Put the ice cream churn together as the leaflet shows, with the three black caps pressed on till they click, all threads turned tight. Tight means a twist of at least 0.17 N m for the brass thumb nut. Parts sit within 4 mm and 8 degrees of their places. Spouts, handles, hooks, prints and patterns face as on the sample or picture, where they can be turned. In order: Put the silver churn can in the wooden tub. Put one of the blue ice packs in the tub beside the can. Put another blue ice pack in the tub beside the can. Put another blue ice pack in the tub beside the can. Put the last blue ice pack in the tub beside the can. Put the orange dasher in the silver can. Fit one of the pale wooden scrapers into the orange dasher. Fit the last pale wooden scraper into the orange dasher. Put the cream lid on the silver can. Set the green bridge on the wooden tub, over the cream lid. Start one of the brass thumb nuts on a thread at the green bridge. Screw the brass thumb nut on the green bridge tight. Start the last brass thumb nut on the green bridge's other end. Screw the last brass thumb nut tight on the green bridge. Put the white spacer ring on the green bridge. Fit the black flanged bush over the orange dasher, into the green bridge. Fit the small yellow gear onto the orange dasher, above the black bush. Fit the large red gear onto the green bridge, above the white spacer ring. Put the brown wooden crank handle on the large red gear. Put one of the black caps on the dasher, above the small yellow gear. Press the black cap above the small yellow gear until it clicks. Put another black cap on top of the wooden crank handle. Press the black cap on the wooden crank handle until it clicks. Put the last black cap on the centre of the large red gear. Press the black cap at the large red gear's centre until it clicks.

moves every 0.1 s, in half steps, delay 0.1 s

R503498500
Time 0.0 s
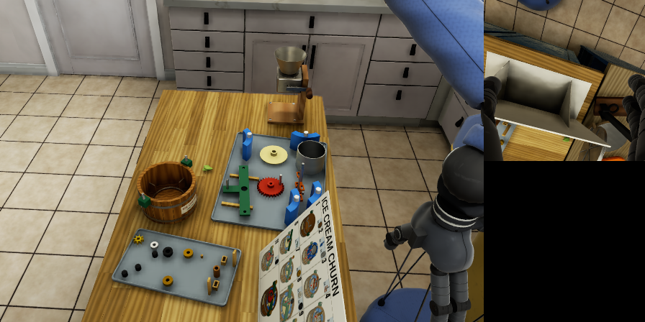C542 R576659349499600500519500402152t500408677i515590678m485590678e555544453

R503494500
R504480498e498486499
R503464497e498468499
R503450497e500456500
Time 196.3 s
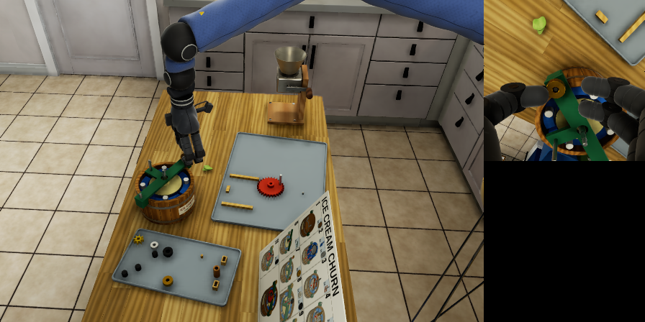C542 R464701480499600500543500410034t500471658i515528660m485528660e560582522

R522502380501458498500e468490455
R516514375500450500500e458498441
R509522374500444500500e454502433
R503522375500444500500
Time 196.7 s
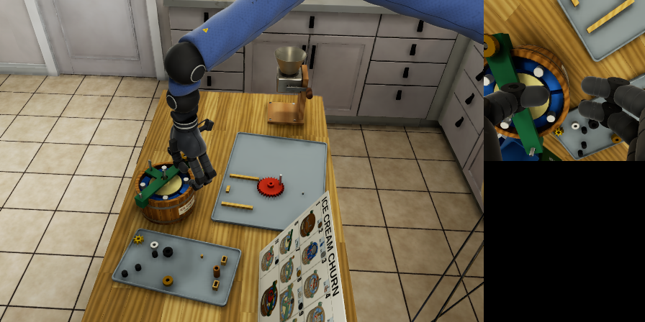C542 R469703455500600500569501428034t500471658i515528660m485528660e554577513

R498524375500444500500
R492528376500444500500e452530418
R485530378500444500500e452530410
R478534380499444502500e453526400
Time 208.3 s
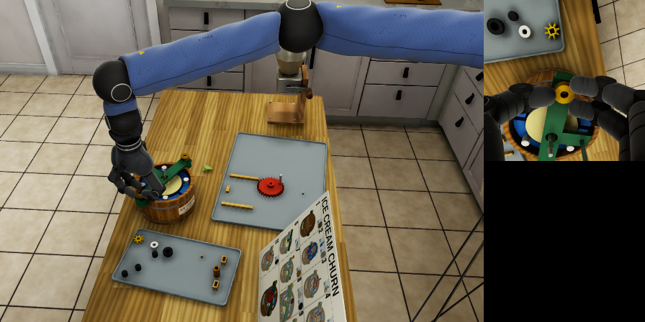C542 R435705446498600507412496546014t500479658i515515660m485516660e536602480

hold
R504506495493498499500t500503500i500496498m500496498e498502496
R507510495487496497500t500501500i500499500m500499500
R507512495490486497500t500499500i500501500m500501500
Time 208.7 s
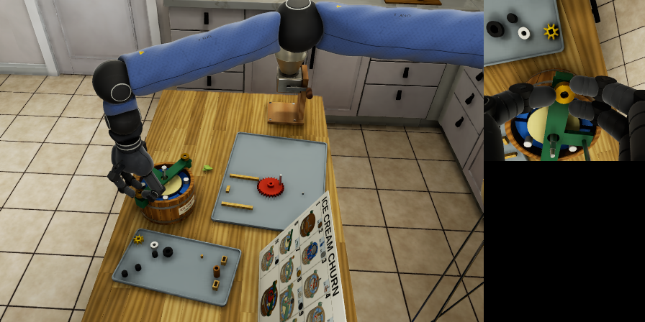C542 R435705446499600505412497548014t500479658i515515660m485516660e536602480

R507512495496472499500t500497500i500503500m500503500
R505508494500450500500t500495500i500504500m500504500e498492490
R504502495500430500500t500494501i500507500m500506500
R503496497500414500500t500497500i500507500m500507500
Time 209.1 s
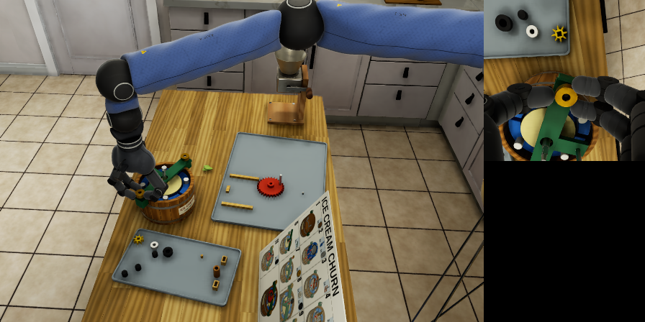C542 R436707446500600500405500530019t500477658i515518660m485519660e537601482

R504496501500404500500t500500501i500504500m500505500
R503494503502396501500t500501500m500501500
R503496500500394500500e491478482
R501496498500394500500t500501500
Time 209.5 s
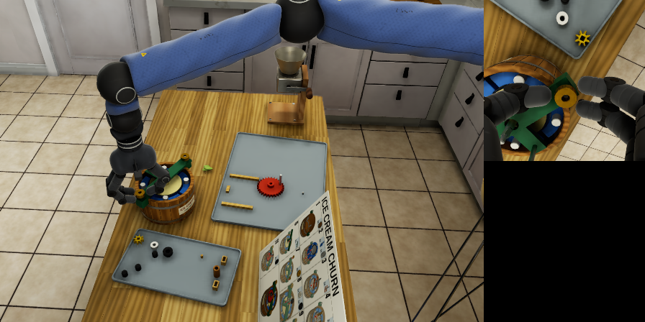C542 R436707446500600500407500463027t500474659i515524660m485525660e536596482

R501496498500394500500
R500494500500394503500
R501498498500394500500e492472478
R500496500500394500500
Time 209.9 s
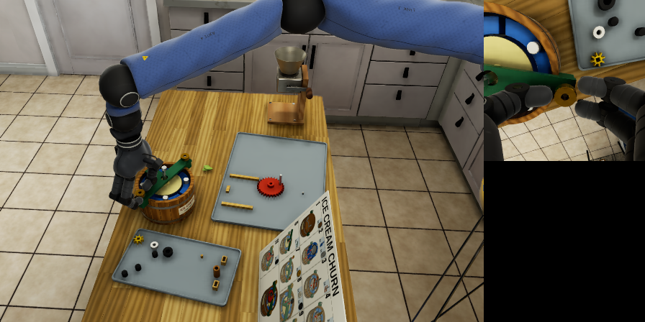C542 R436707446500600500460500408026t500475659i515524660m485524660e536590480

R498494496500390500500
R501500496502390501500
R500494497500388503500
R501496498500388500500e494470469
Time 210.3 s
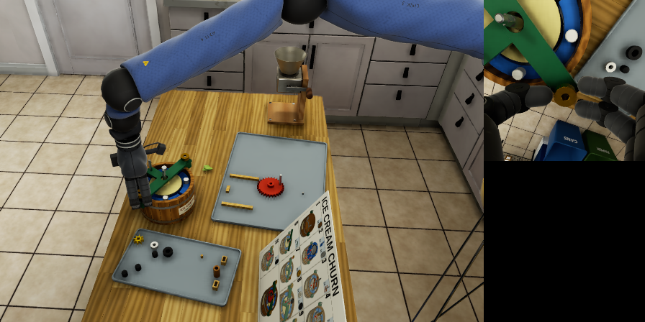C542 R435707446500600500538500407026t500475659i515524660m485524660e535583476

R503496497500388500500
R502496494502390501500
R501496496502390501500
R502496494500390500500
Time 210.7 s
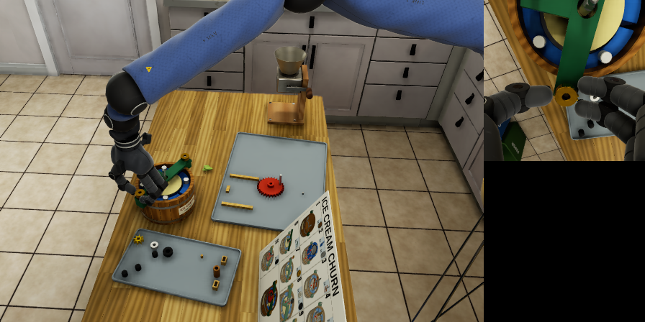C542 R435707446500600500593500464026t500475659i515524660m485524660e535574471

R503496497499394502500
R504496498499398502500
R504496495500402500500
R504496495500404500500
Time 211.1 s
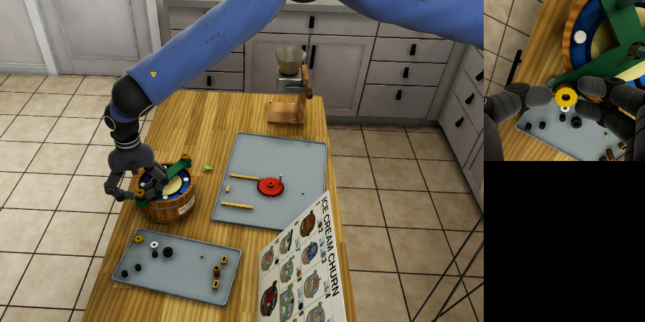C542 R435707446500600500591500541026t500475659i515524660m485524660e535567465

R504496495499404502500
R504496498499404502500
R504498498502404501500
R503498497502404501500
